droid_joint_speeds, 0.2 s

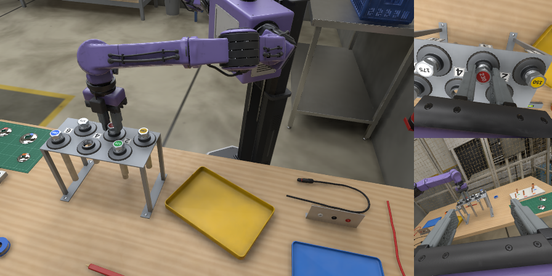R joints 153 112 54 113 125 70 -60, 452 -348 442, 54 84 -7, 82 -55 -18, 94. L joints 119 37 56 72 86 100 -132, 606 279 247, 0 0 -100, -79 61 0, 26. Torso joints 722. Camera 608 949 780, -30 -67 -68, -92 38 3

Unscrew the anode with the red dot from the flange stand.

[0.00, 0.00, 0.00, 0.00, 0.00, 0.00, 0.00, 0.00, -0.01, 0.04, 0.03, 0.04, -0.01, -0.01, 1.06, 1.00, 0.000]
